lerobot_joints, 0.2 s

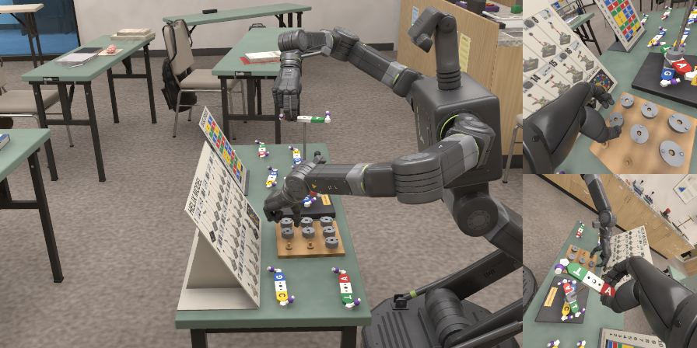R joints 129 33 -96 90 128 -65 -20, 494 -38 302, -3 1 -100, 24 97 1, 21, tips 15 28 124, 23 64 125, 6 63 126, -10 43 56, -22 41 51. L joints 111 56 -114 102 110 -36 3, 521 175 70, -19 -25 -95, -81 59 0, 45, tips 15 -17 124, 24 -76 125, 7 -77 125, -10 -40 66, -21 -39 60. Torso joints 174. Base. Camera 553 1537 821, 2 -91 -41, -100 -1 -3
{"right_j1.pos": 128.5, "right_j2.pos": 33.5, "right_j3.pos": -95.9, "right_j4.pos": 90.1, "right_j5.pos": 127.7, "right_j6.pos": -64.9, "right_j7.pos": -20.2, "right_grip.pos": 21, "right_thumb_x.pos": 15.2, "right_thumb_y.pos": 27.9, "right_thumb_z.pos": 124.4, "right_index_x.pos": 23.4, "right_index_y.pos": 63.8, "right_index_z.pos": 125.2, "right_middle_x.pos": 5.6, "right_middle_y.pos": 63.1, "right_middle_z.pos": 125.5, "right_ring_x.pos": -9.9, "right_ring_y.pos": 42.8, "right_ring_z.pos": 55.7, "right_little_x.pos": -21.7, "right_little_y.pos": 41.4, "right_little_z.pos": 51.3, "left_j1.pos": 111.2, "left_j2.pos": 56.1, "left_j3.pos": -114.2, "left_j4.pos": 101.8, "left_j5.pos": 109.9, "left_j6.pos": -35.6, "left_j7.pos": 3.4, "left_grip.pos": 47, "left_thumb_x.pos": 14.5, "left_thumb_y.pos": -16.7, "left_thumb_z.pos": 124.4, "left_index_x.pos": 23.5, "left_index_y.pos": -76.3, "left_index_z.pos": 125.5, "left_middle_x.pos": 6.7, "left_middle_y.pos": -76.5, "left_middle_z.pos": 125.5, "left_ring_x.pos": -10.2, "left_ring_y.pos": -39.9, "left_ring_z.pos": 65.9, "left_little_x.pos": -21.3, "left_little_y.pos": -38.7, "left_little_z.pos": 59.9, "t1.pos": 174.1, "forward.pos": 0.0, "left.pos": 0.0, "turn_left.pos": 0.0}

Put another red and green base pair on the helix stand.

{"right_j1.pos": 128.3, "right_j2.pos": 33.6, "right_j3.pos": -96.0, "right_j4.pos": 90.4, "right_j5.pos": 127.5, "right_j6.pos": -64.5, "right_j7.pos": -20.1, "right_grip.pos": 6, "right_thumb_x.pos": 17.3, "right_thumb_y.pos": 50.4, "right_thumb_z.pos": 117.5, "right_index_x.pos": 22.5, "right_index_y.pos": 53.1, "right_index_z.pos": 121.5, "right_middle_x.pos": 5.3, "right_middle_y.pos": 51.5, "right_middle_z.pos": 120.7, "right_ring_x.pos": -10.0, "right_ring_y.pos": 43.0, "right_ring_z.pos": 55.3, "right_little_x.pos": -20.9, "right_little_y.pos": 40.6, "right_little_z.pos": 52.0, "left_j1.pos": 111.2, "left_j2.pos": 56.1, "left_j3.pos": -114.2, "left_j4.pos": 101.8, "left_j5.pos": 109.9, "left_j6.pos": -35.6, "left_j7.pos": 3.4, "left_grip.pos": 47, "left_thumb_x.pos": 14.6, "left_thumb_y.pos": -16.8, "left_thumb_z.pos": 124.5, "left_index_x.pos": 23.5, "left_index_y.pos": -76.3, "left_index_z.pos": 125.4, "left_middle_x.pos": 6.7, "left_middle_y.pos": -76.6, "left_middle_z.pos": 125.5, "left_ring_x.pos": -10.3, "left_ring_y.pos": -39.8, "left_ring_z.pos": 65.8, "left_little_x.pos": -21.0, "left_little_y.pos": -38.7, "left_little_z.pos": 59.9, "t1.pos": 174.1, "forward.pos": 0.2, "left.pos": -0.1, "turn_left.pos": 0.0}
